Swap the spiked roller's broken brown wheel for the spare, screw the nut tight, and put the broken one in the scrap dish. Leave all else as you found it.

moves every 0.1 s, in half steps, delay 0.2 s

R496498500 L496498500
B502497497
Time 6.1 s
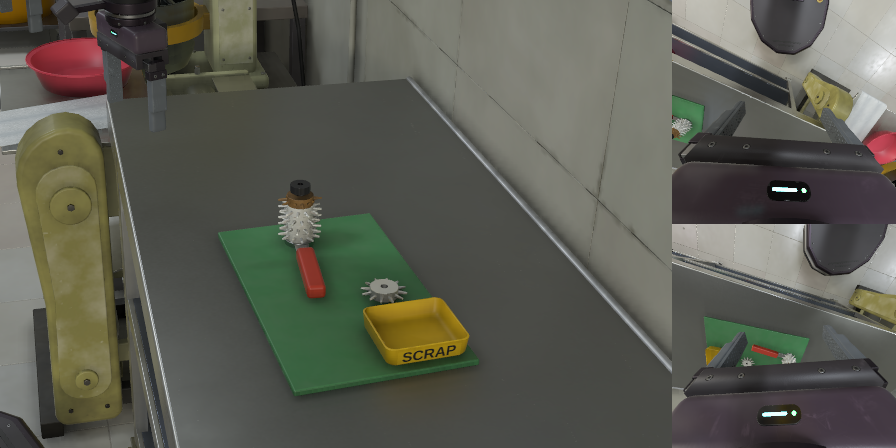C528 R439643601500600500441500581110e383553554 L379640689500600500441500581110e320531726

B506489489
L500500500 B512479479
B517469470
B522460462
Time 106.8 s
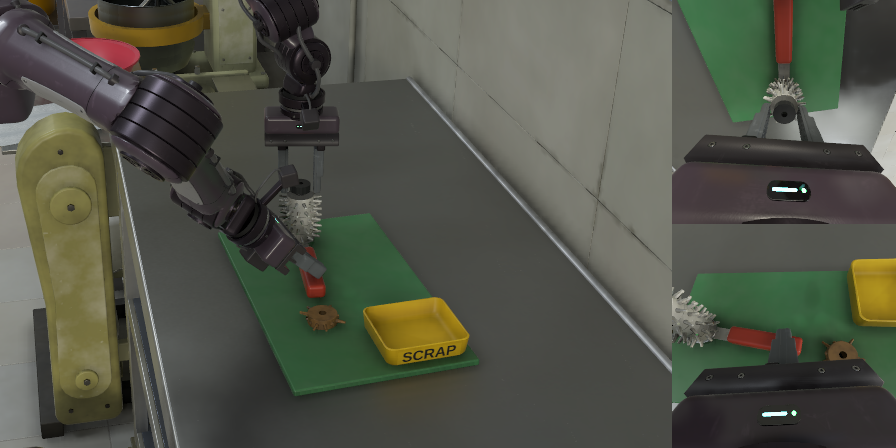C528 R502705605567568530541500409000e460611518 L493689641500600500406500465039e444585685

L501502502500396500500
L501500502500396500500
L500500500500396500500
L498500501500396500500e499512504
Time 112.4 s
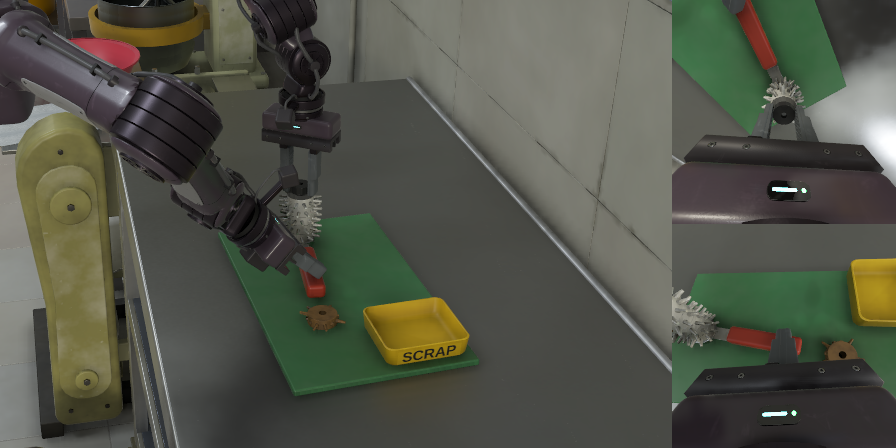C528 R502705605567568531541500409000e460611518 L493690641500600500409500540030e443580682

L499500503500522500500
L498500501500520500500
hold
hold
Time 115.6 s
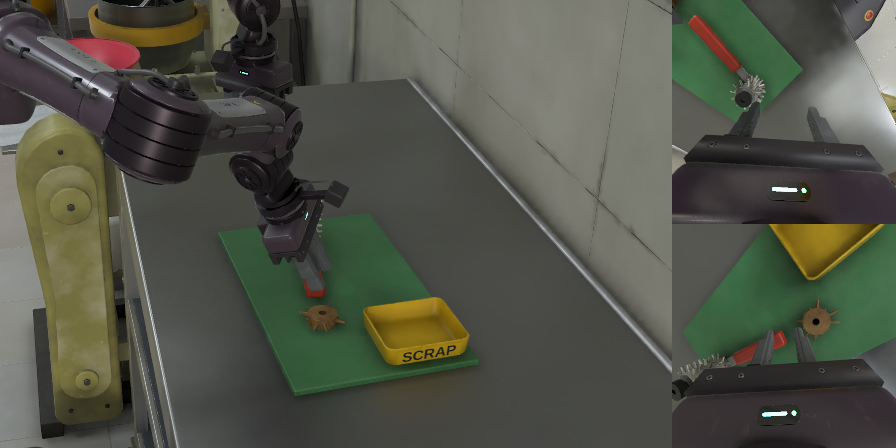C528 R502701594535592517471528408033e458610514 L475672649500600500416500554068e432564698

R500498487500530519500e515496518
R500498487500530519505e515494518
R499496485500530519500
R497496486500530517504
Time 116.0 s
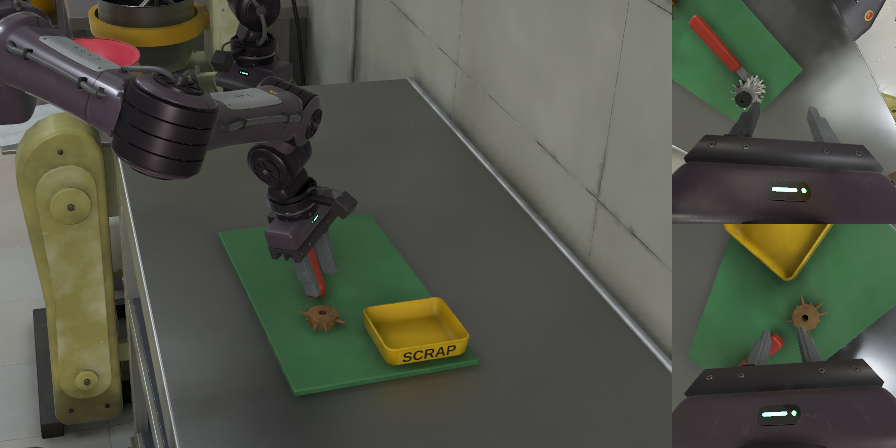C528 R502701590524596511446523419043e460609517 L475672649500600500416500554068e432564698

R497498486500532517500
R497498486498532518505
R499496485497532516500
R500496487497530516504
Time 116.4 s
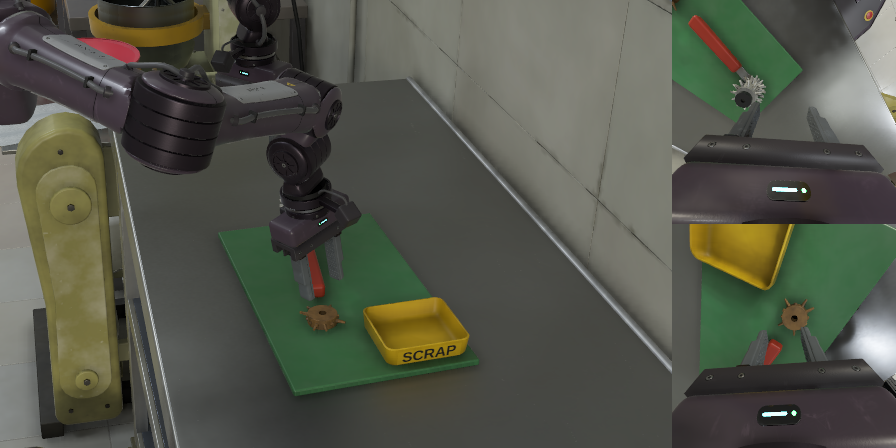C528 R502700587512599506424513437052e462609520 L475672649500600500416500554068e432564698

R499498485495530517500
R499498490494526513500
R497498492496518508500e510492516
R496496495498512505500e508486512
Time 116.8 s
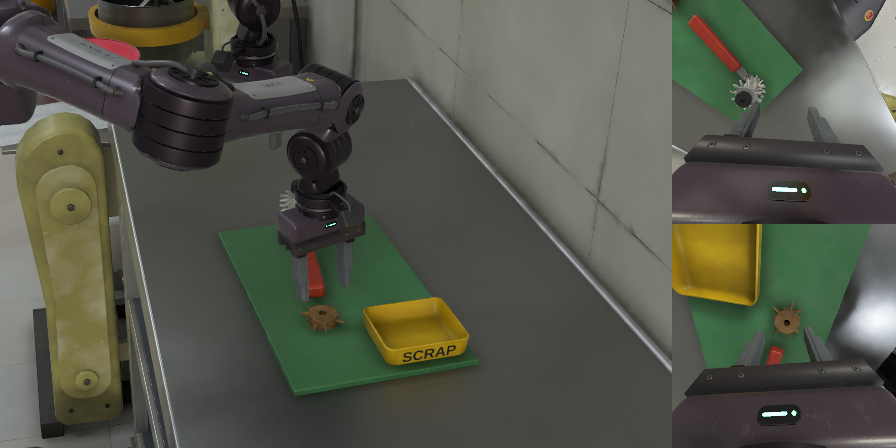C528 R503700584503600502412503452056e464610523 L475672649500600500416500554068e432564698

R499496498499506503500
R497498499499502503503
hold
hold
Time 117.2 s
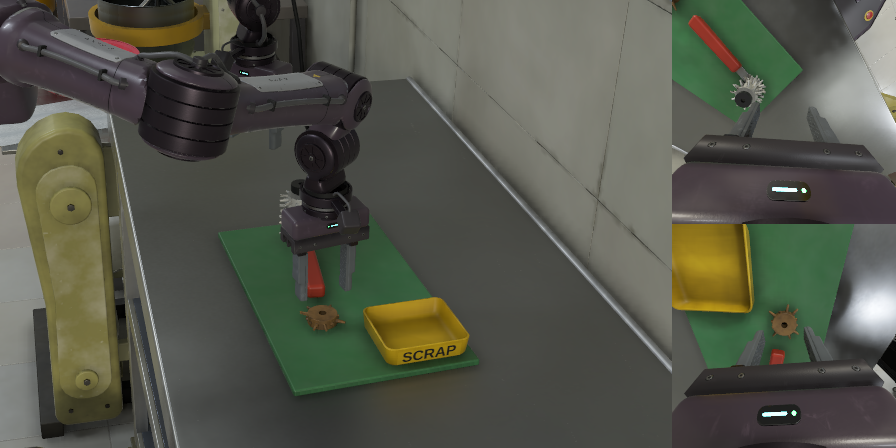C528 R503700583499600500409500458056e465608524 L475672649500600500416500554068e432564698

hold
R499498503499500498503
hold
R496498501500500500500
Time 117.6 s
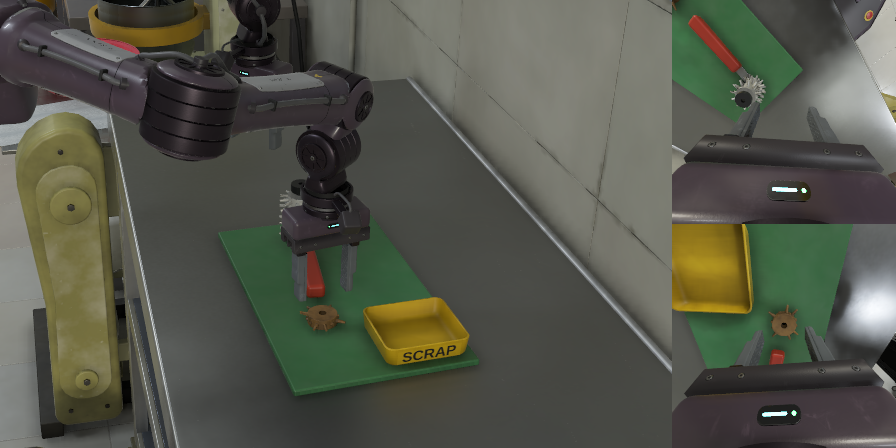C528 R503700583500600500409500458059e465608524 L475672649500600500416500554068e432564698

hold
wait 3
R496520501e503504508
R494540502e505512513 Le503508501
R494546502
